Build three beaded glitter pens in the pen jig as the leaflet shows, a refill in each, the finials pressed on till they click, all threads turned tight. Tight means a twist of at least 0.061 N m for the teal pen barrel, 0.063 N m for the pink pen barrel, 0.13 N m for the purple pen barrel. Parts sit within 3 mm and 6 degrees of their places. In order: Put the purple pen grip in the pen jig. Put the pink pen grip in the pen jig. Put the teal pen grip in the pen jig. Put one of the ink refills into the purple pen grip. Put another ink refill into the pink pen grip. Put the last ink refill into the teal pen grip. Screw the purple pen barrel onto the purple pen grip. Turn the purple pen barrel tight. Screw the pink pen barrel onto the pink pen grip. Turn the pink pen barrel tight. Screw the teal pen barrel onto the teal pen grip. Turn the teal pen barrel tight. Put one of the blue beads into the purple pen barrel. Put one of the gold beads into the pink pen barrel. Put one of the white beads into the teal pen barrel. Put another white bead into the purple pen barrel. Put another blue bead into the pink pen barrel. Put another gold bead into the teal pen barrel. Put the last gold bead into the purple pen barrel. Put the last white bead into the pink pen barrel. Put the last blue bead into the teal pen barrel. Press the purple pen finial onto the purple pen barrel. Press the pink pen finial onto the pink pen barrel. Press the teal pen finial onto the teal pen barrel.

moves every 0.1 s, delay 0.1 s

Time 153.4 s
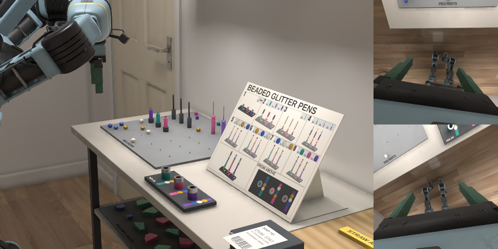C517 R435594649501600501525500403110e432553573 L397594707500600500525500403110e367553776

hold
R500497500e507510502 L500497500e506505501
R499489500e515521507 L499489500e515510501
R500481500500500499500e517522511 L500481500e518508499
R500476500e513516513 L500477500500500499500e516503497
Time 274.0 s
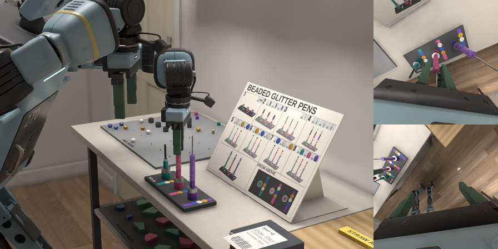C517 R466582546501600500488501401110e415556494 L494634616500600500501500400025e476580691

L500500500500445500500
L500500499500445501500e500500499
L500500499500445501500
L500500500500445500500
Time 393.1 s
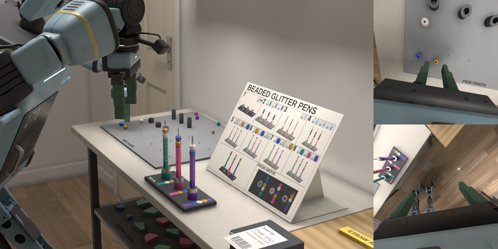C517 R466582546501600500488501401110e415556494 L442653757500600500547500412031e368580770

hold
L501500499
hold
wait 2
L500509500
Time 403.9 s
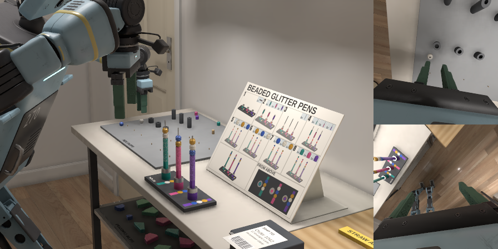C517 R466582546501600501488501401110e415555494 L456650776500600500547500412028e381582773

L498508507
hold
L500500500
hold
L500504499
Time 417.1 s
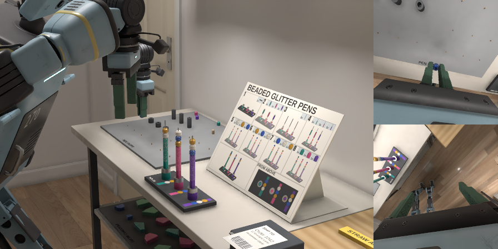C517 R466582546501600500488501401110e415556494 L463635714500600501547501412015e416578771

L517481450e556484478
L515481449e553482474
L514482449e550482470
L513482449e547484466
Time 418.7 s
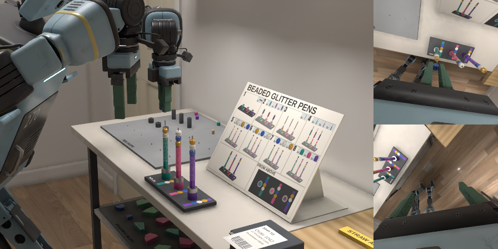C517 R466582546501600500488501401110e415556494 L485609634500600500547500411015e471557709

hold
hold
hold
hold
L500507501
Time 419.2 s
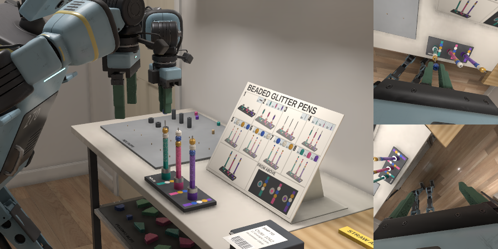C517 R466582546501600500488501401110e415556494 L485610634500600500547500411015e471557709

L500514502
L500515501
L500514500
L499517500
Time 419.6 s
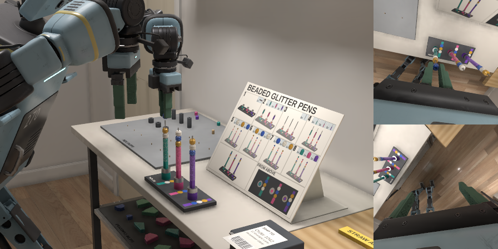C517 R466582546501600500488501401110e415556494 L485615634500600500547500412015e472560710

L499518500
L500512500
hold
hold
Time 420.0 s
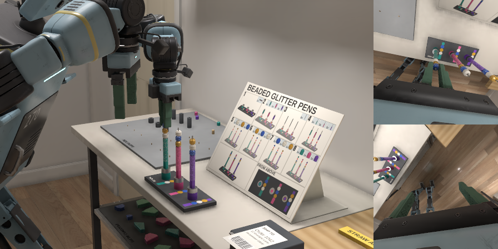C517 R466582546501600500488501401110e415556494 L485620634500600500546500411015e472562710

hold
hold
hold
hold
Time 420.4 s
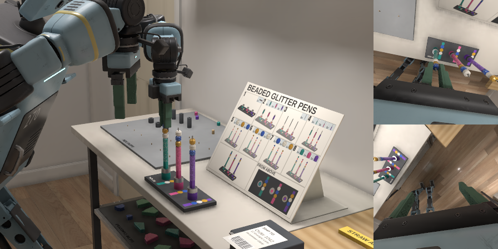C517 R466582546501600500488501401110e415556494 L484620634500600500546500411015e472562710

hold
hold
hold
hold
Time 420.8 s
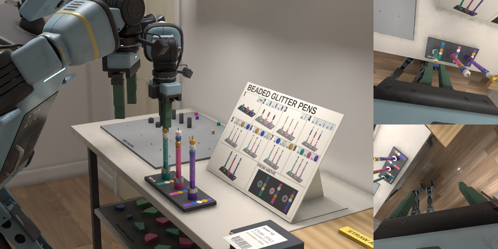C517 R466582546501600500488501401110e415556494 L485620634500600500546500411015e472562710

hold
hold
L500501500
hold
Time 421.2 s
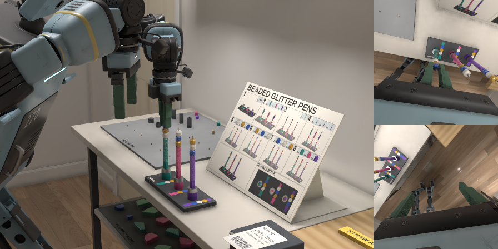C517 R466582546501600500488501401110e415556494 L485620634500600500546500411015e472562710

hold
hold
hold
L500501500500500500513
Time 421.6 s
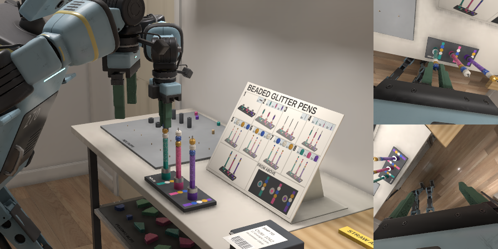C517 R466582546501600500488501401110e415556494 L484620634500600500546500411015e472562710

hold
hold
hold
L500498500
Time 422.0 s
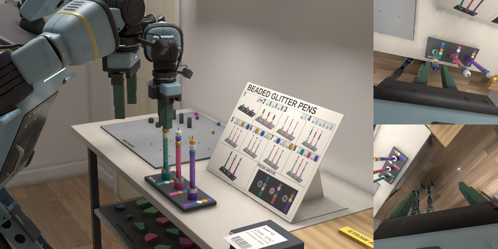C517 R466582546501600500488501401110e415556494 L484621634500600500546500411028e472563710

L500488500
L501478503e496486502
L503480517
L506489534
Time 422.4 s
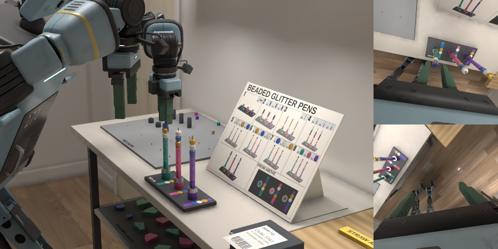C517 R466582546501600501488501401110e415556494 L485615635500600500546500411028e471559713

L508501546
L509509551
L509513552e481510544
L509513552e479508540
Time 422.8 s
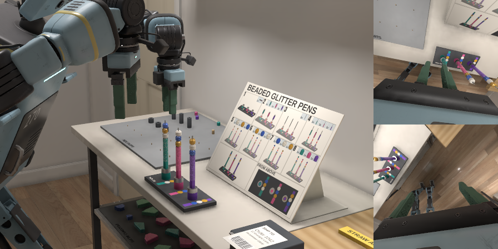C517 R466582546501600501488501401110e415556494 L488616655500600500547500411028e464562731

L509513551501499499500
L509514552
L510513552
L509513552
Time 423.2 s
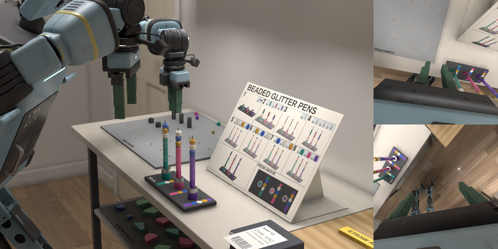C517 R466582546501600501488501401110e415556494 L492621677501600500547500412028e454567746

L509513552e473508528
L509513552e474507524
L509512551501500499500e475508521
L509513551e477509518
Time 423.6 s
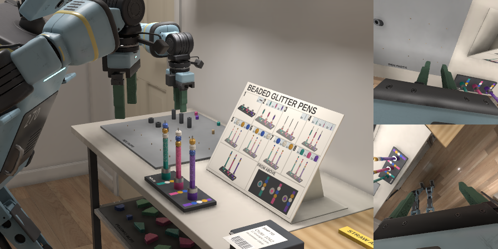C517 R466582546501600501488501401110e415556494 L495627699501600500547500412028e442571757

L510513552e476507517
L509513552
L509512551
L509513551
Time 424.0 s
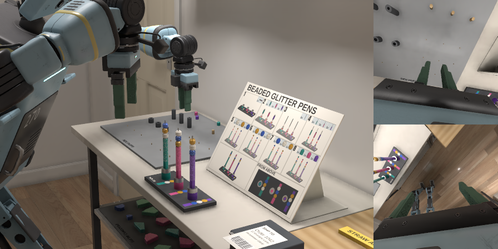C517 R466582546501600501488501401110e415556494 L499632721501600501547500412028e433575764

L509513551501500499500
L509513552
L509513552
L509513551
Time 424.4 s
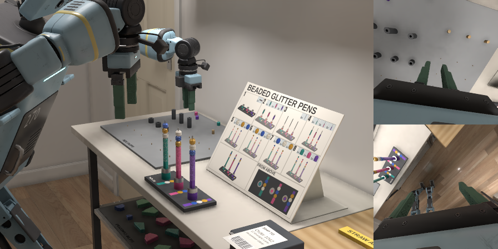C517 R466582546501600501488501401110e415556494 L503638744502600501547500412028e429577766

L509513551e498500501
L509513552
L510512551501500499500
L509513551
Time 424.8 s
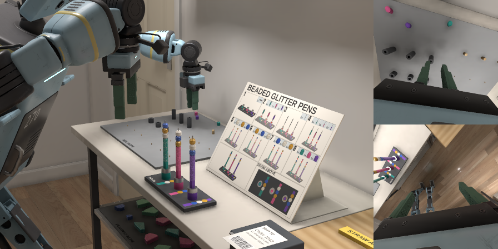C517 R466582546501600501488501401110e415556494 L507644766502600501547500412028e430578765

L509513551
L509513548
L507515535
L504517521
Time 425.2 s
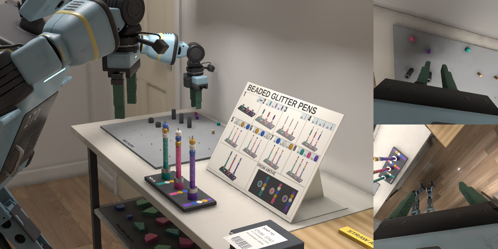C517 R466582546501600500488501401110e415556494 L510649787502600501547500412028e438582761

L502511509501500499500
L501504503
hold
hold
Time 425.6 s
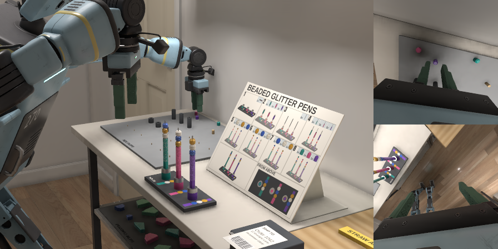C517 R466582546501600500488501401110e415556494 L511653791503600502547500412028e440583760

L500509499
L499517499
L499519500
L500514500
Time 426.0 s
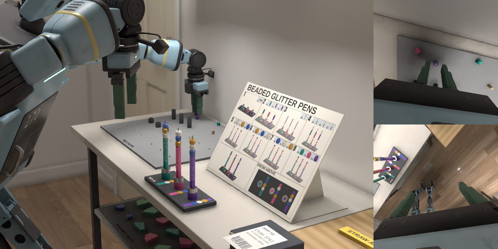C517 R466582546501600500488501401110e415556494 L510657790503600502547500412028e440585759

L501508500
L500504500
hold
L500500500
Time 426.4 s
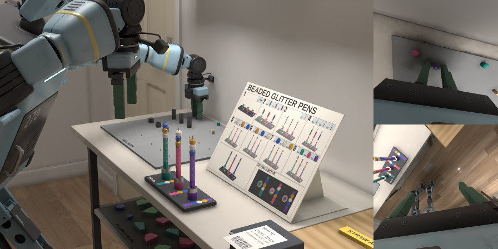C517 R466582546501600500488501401110e415556494 L511661790503600502547500412028e441587758

L500500500500500500472
hold
hold
hold
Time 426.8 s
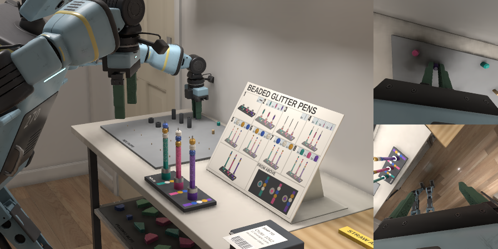C517 R466582546501600500488501401110e415556494 L511661790503600502547500412012e441587758

L500498500
L500488500e499492502
L500478497e495487505
L496476482e484484512
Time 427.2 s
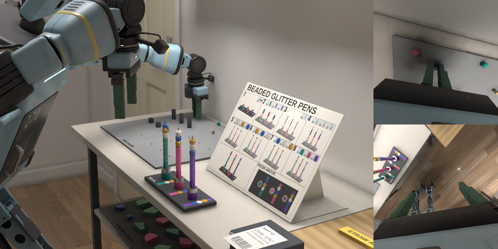C517 R466582546501600500488501401110e415556494 L511657790503600502547500412012e440584759

L493480467
L491483457
L490485451
L490485447
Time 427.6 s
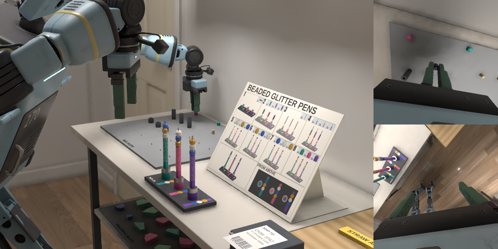C517 R466582546501600500488501401110e415556494 L508649776503600503547501412012e430579765

L490485446
L490486446
L490486446
L490485446e503494499
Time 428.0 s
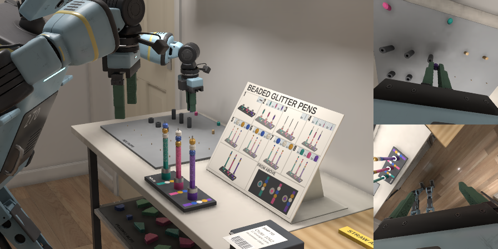C517 R466582546501600500488501401110e415556494 L503643753503600503547501412012e427578767

L490485446e506494497
L490486447e511493495
L490487447499500501500
L490486447
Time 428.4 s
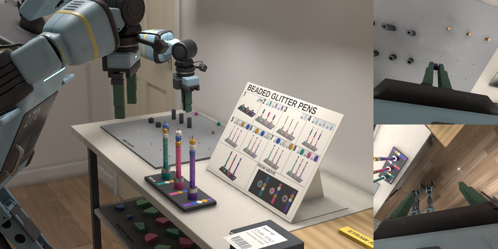C517 R466582546501600500488501401110e415556494 L499637730503600502547501412012e431575765

L490485447
L489486447
L489486446
L490486447e526489481
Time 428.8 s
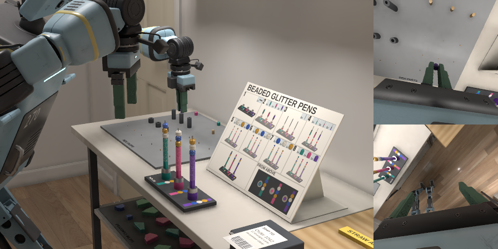C517 R466582546501600500488501401110e415556494 L495630707503600502547500412012e440573759

L491485447e527487478
L491485446e529489474
L492486446e530488470
L495486447e530487466
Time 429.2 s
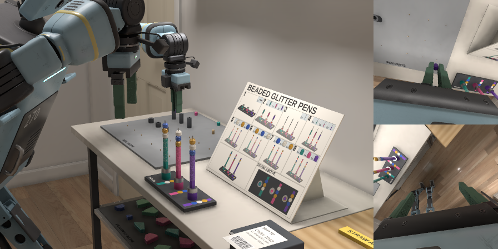C517 R466582546501600500488501401110e415556494 L491624684503600502547500412012e452568748

L497485446e529487462
L499485446e527487459
L501485446
L503485446
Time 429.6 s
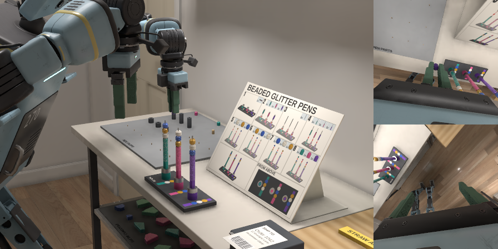C517 R466582546501600500488501401110e415556494 L490618661503600502547501412012e464562730

L505486446
L508486447
L510485447e512489449
L511485448e508488448
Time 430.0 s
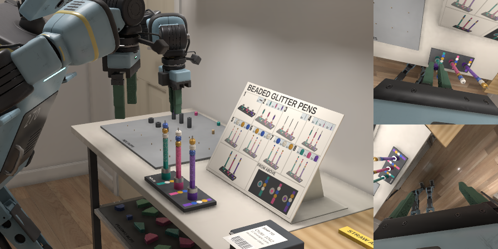C517 R466582546501600500488501401110e415556494 L493612638503600502547501412012e472558709

L512485448
L513486448
L514486448
L513491450
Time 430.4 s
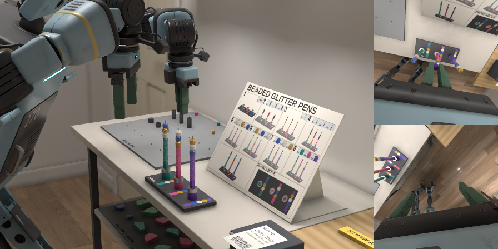C517 R466582546501600500488501401110e415556494 L498605616503600502547501412012e473556685

L512498453
L509510466e493506462
L505520483499500500500e498509483
L503518496
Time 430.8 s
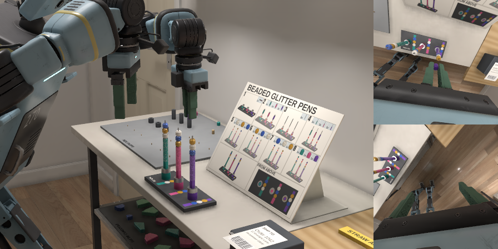C517 R466582545501600501488501401110e415556494 L503606599503600502547501412012e471558668

hold
L500501501
hold
L500501500
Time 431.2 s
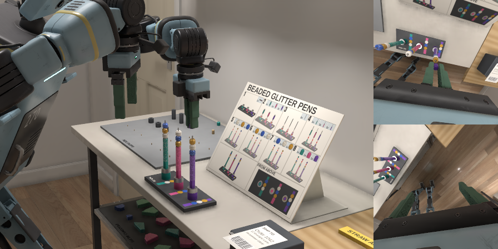C517 R466582546501600500488501401110e415556494 L503610598503600501547500412012e471559668

L501505500
L501512501
L501514501
L501511500
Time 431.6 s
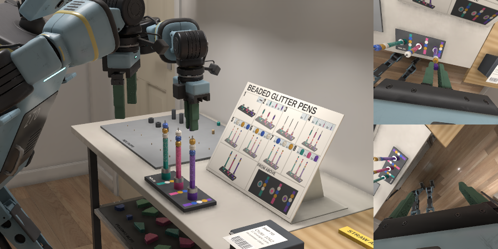C517 R466582546501600500488501401110e415556494 L503613599503600502547500412012e472561669

L501509500
L500510500
L500510500
L500511500
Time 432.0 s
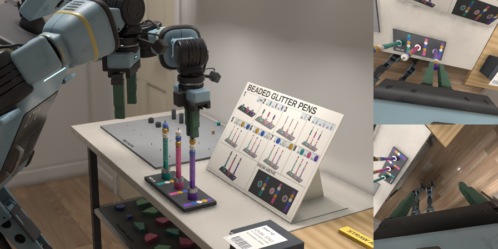C517 R466582546501600500488501401110e415556494 L503616599503600501547500412012e472563669

L500512500
hold
hold
hold
L500507501
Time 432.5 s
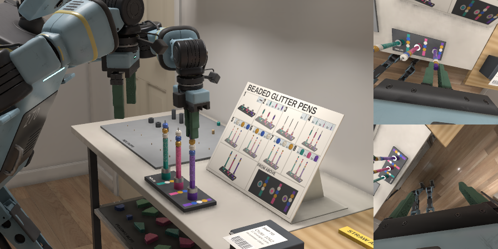C517 R466582546501600500488501401110e415556494 L503617599503600501547499412012e472563669

L500503501
L501501500
L500501500500501500513
hold
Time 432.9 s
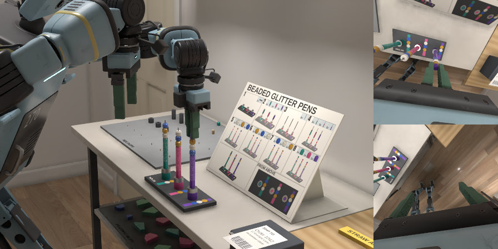C517 R466582546501600501488501401110e415556494 L503617599503600501547500412019e472563669

L500500500500500500500
hold
L500498499
L500488500
L499476502500500500503e497484501
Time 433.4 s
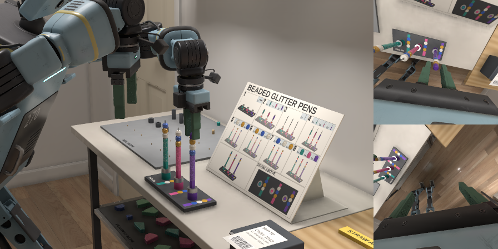C517 R466582546501600500488501401110e415556494 L503616599503600501547500412025e472563669

L496471513
L493475527
L491490541501500500500
L489504549501500499500
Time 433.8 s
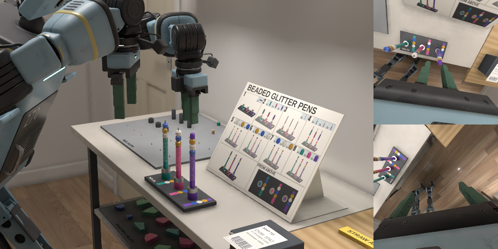C517 R466582546501600501488501401110e415556494 L501605606503600501547500412028e473556680

L487512552501500499500e502499557
L486513553501500499500
L487512553501500499500
L488512553501500499500
